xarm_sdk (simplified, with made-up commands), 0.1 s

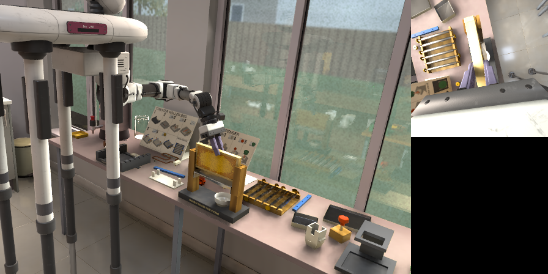R 464 -398 251, -2 -49 -87, -100 4 0, 20. Base. Camera -623 -1099 733, 77 55 -31, 60 -79 8
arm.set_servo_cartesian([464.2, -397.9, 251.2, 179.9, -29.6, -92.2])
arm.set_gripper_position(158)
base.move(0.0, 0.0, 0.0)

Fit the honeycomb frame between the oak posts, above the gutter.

arm.set_servo_cartesian([464.4, -397.2, 238.2, 179.9, -29.4, -92.1])
arm.set_gripper_position(104)
